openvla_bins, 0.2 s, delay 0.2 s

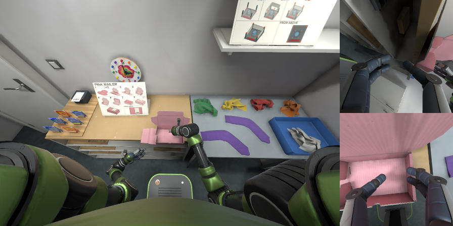R 61 140 854, 8 19 98, 100 -1 -8, 44, tips 0 -32 145, 12 30 147, -12 30 147. L -213 308 904, 72 -20 66, 29 -78 -55, 26, tips 0 23 145, 12 -21 147, -12 -21 146. Base. Camera 1686, 0 -55 -83

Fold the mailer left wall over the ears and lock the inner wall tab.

127 138 141 127 127 127 89 128 128 128 128 128 128 128 128 128 128 128 128 128 128 128 53 128 128 128 128 128 128 128 128 128 128 128 128
